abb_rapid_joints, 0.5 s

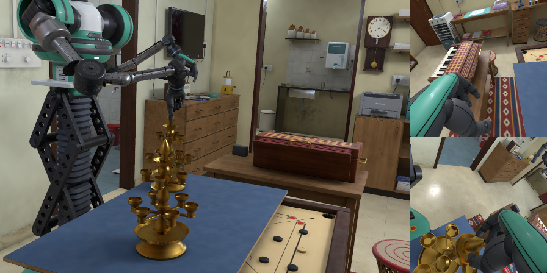R joints 46 10 -59 83 76 -82 -61, 367 97 329, 0 0 -100, -47 88 0, 20, tips 15 22 124, 15 71 125, 7 44 74, -10 40 66, -22 39 59. L joints -33 28 62 132 67 -83 17, 279 462 461, 16 -33 -93, -91 -42 0, 28, tips 15 -17 124, 15 -76 126, 7 -43 74, -10 -40 66, -22 -39 60. Torso joints 435. Base. Camera 1073 -1378 581, -34 92 -20, 93 36 6
T_ROB_R: MoveAbsJ [46.1,10.4,-59.5,82.9,76.4,-81.9,-61.4], vmax, fine, tool0;
T_ROB_R: g_MoveTo 20.2;
T_ROB_R: Set_thumb [14.5,22.1,124.0];
T_ROB_R: Set_index [15.3,71.0,125.1];
T_ROB_R: Set_middle [6.6,43.7,73.9];
T_ROB_R: Set_ring [-9.9,40.3,65.7];
T_ROB_R: Set_little [-21.6,39.0,59.4];
T_ROB_L: MoveAbsJ [-33.5,28.3,61.9,131.9,66.8,-83.3,17.1], vmax, fine, tool0;
T_ROB_L: g_MoveTo 28.2;
T_ROB_L: Set_thumb [15.1,-16.6,124.3];
T_ROB_L: Set_index [15.0,-76.4,125.6];
T_ROB_L: Set_middle [6.7,-43.2,73.6];
T_ROB_L: Set_ring [-10.1,-40.1,66.0];
T_ROB_L: Set_little [-21.7,-38.8,59.5];
Set_torso [434.9];
Set_base [0.0,0.0,0.0];

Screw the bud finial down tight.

T_ROB_R: MoveAbsJ [46.1,10.4,-59.4,82.8,76.4,-81.9,-61.3], vmax, fine, tool0;
T_ROB_R: g_MoveTo 12.0;
T_ROB_R: Set_thumb [15.1,28.3,124.0];
T_ROB_R: Set_index [15.3,67.0,125.1];
T_ROB_R: Set_middle [6.5,43.8,73.8];
T_ROB_R: Set_ring [-10.1,40.4,65.2];
T_ROB_R: Set_little [-21.1,39.5,59.1];
T_ROB_L: g_MoveTo 28.8;
T_ROB_L: Set_thumb [15.1,-16.7,124.3];
T_ROB_L: Set_index [15.0,-76.2,125.5];
T_ROB_L: Set_middle [6.7,-43.5,73.4];
T_ROB_L: Set_little [-21.2,-39.1,58.9];
Set_base [0.0,0.1,0.0];
